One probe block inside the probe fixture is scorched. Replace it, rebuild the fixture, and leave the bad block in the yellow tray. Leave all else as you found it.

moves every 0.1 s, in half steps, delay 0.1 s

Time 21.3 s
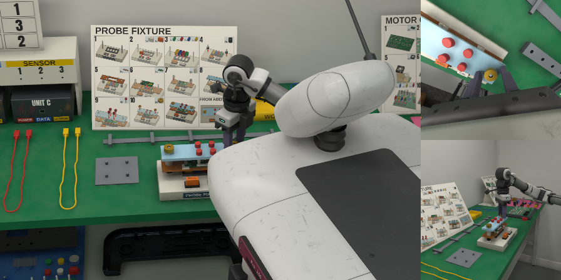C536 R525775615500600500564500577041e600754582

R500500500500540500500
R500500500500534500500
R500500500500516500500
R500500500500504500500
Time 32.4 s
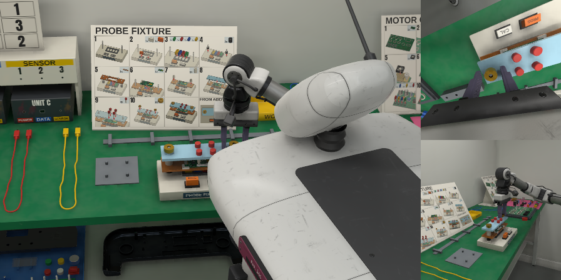C536 R525775615501600500400501507041e601753582

R500500500500562500500
R500500500500562500500
R500500500500562500500
R500500500502562501500
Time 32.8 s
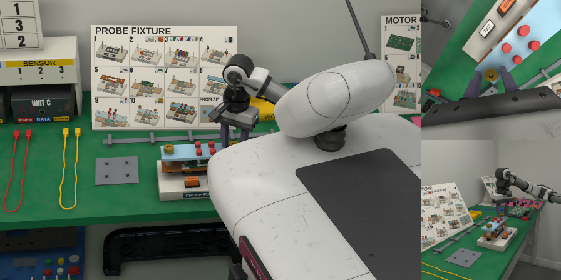C536 R525775615501600500414501551041e601751582

R500500500502562501500
R501500498500562500500
R500500500500562500500
R500500500500562500500
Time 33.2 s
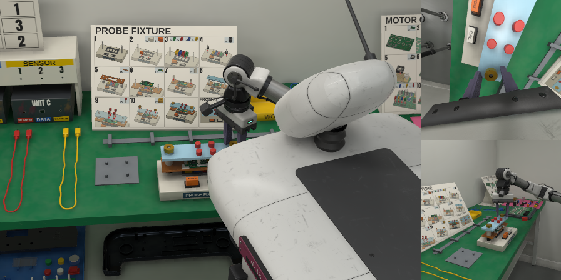C536 R525775615500600500446500584041e602749581

R500500500500562500500
R502500501500562500500
R502500501500562500500
R500500500500562500500
